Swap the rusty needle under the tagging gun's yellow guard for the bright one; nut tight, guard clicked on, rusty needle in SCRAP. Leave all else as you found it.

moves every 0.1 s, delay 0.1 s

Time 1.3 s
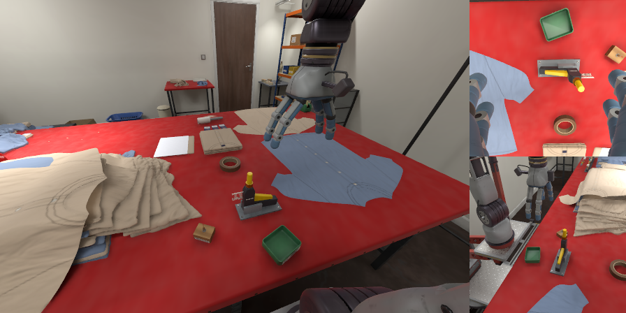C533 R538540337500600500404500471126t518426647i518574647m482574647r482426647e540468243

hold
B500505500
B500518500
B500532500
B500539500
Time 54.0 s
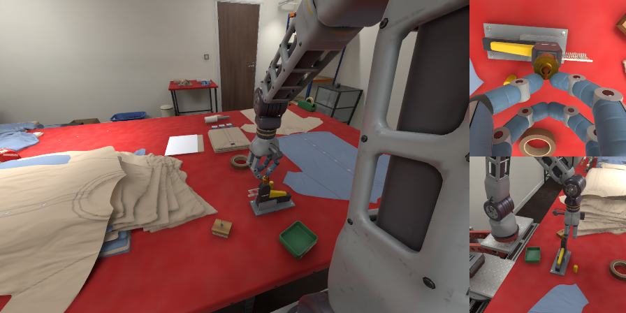C534 R524596363499600502414500450000t518493641i518509645m482505642r482495642e538479286

R505499493498497499500
Rt501507497i500474484m500479488r500521488
Rt501506497m500480488
Rt501504498i500476485m500481489r500520489
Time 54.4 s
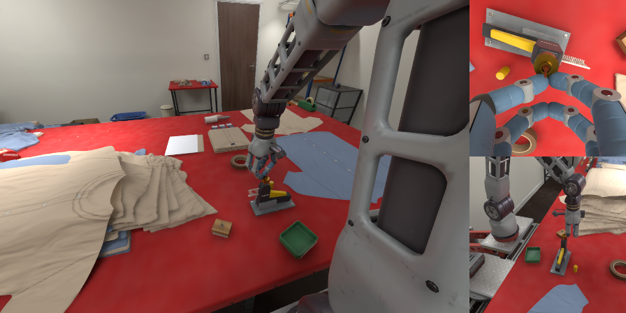C534 R523595362499600502417500445000t518495640i518508644m482505642r482495642e538478286

Rt501503499i500477487m500482490r500519490
Rt501502499i500478487r500518490
Ri500479488m500483491r500517491
Rt501501499i500480488m500484491r500516491
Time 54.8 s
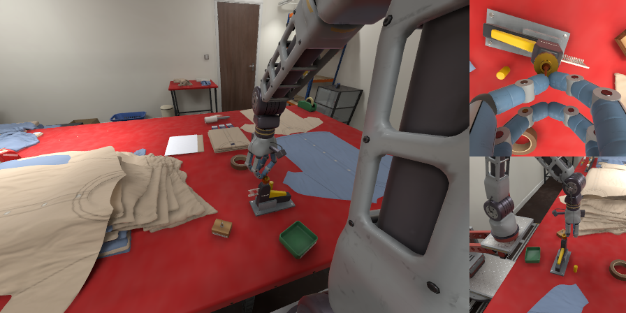C534 R523595362499600502416500445000t518494640i518508644m482505642r482495642e538478286

Rt501501500i500480489m500485492r500516492
hold
Ri500481489r500515492
R503502498t501497501i500486492m500491495r500510495
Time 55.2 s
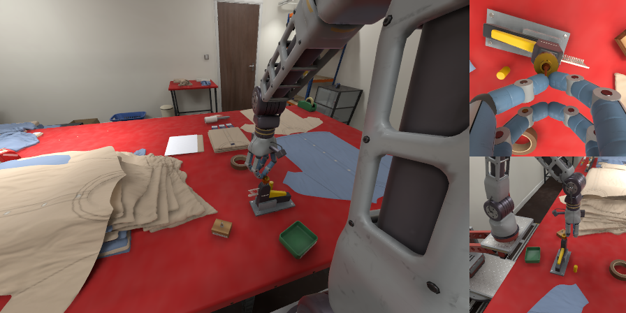C534 R523595362499600502416500445000t518494641i518508645m482505642r482495643e538478286

R498501503498499499500t501489504i500501499m500505501r500495501
R497500505t500482506i500515502m500517504r500482504
R497498505t500484505i500520504m500519504r500480504
R498498503t500491502
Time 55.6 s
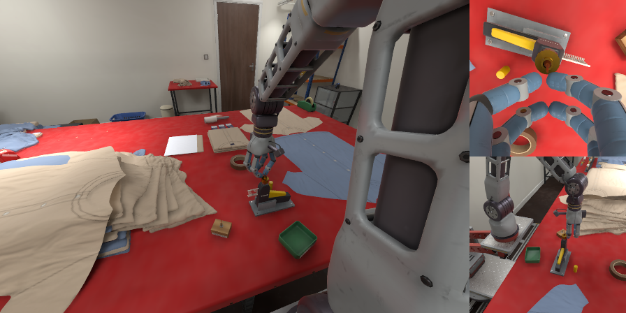C534 R523595364500600500417500444010t519483645i518510644m482511644r482489644e537479288

hold
Rr500498500
Ri500501500
hold
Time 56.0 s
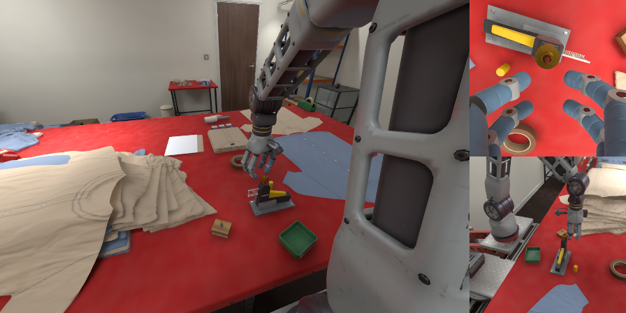C534 R522595364500600500417500444035t519475647i518526647m482525647r482475647e537479288

hold
R501501498
R503502496
R504503495
R505503494
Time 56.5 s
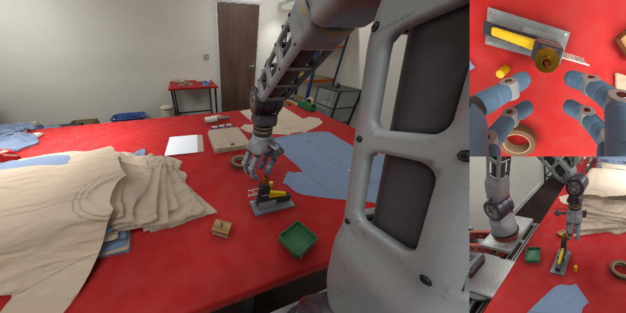C534 R523596363500600500417500444035t519475647i518526647m482525647r482475647e537479288

R505503494
R505503494
R503502496
hold
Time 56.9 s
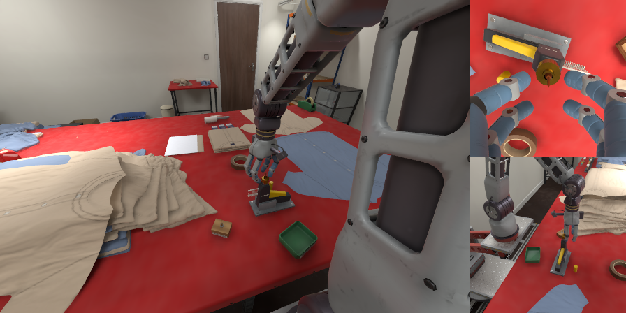C534 R525597361500600500417500444035t519475647i518526647m482525647r482475647e538479287

R500500500
hold
Rt500501500i500498500m500499500r500501500
R500500498t500503499i500495499m500496499r500504499
R501500496t500501500i500499500m500499500r500501500
R501500496
Rt500500501i500501500m500500501
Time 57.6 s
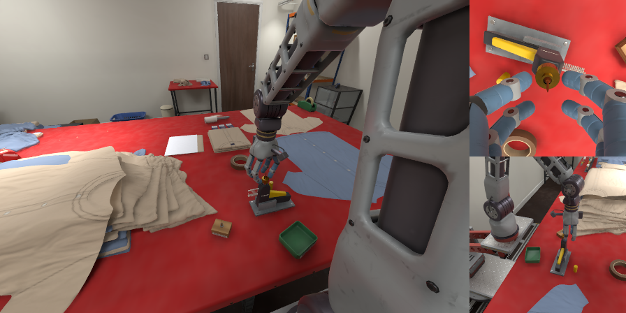C534 R525597360500600500417500444031t519476646i518523647m482524646r482477646e538478285

Rt500501500
hold
Rt500502500i500499500m500498500r500501500
R501500500t500505500i500495500m500495500r500504500
Rt500505500i500492500m500494500r500508500
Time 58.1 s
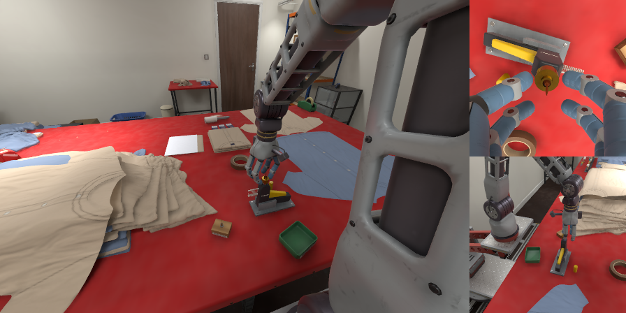C534 R525597360500600500417500444028t519479647i518522647m482522647r482477647e538478285

Rt500505500i500495500m500494500r500505500
Ri500498500m500494500r500505500
Rt500503499i500496499m500496499r500503499
Rt500509496i500486495m500488495r500511495
